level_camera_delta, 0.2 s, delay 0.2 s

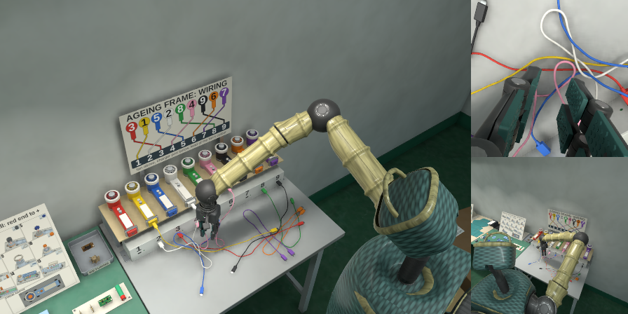R -74 1337 1005, 1 100 1, -94 0 34, 30. Camera 1464, 1 68 73, 100 -2 0

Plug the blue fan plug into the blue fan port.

R495499460500575500510
